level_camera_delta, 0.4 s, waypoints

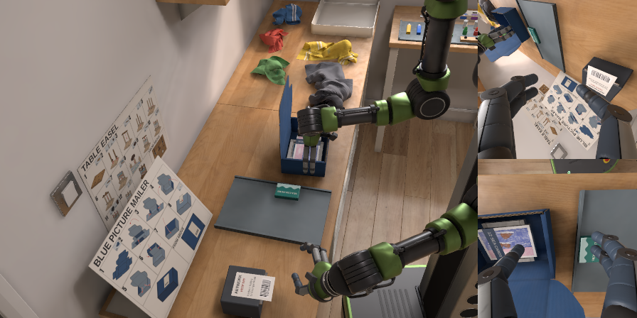R 146 1108 1123, 0 100 1, -22 1 -97, 104, tips 0 -62 146, 12 60 147, -12 60 146. L 66 1017 641, -35 53 77, -46 63 -63, 59, tips 0 38 146, 12 -38 147, -12 -38 146. Base. Camera 1221, -7 70 72, 100 10 0

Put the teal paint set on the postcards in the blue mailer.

R478500416499481500490t500503501i500498500m500497501 L500500500500500500501t500500500i500499500m500500500 B500500500
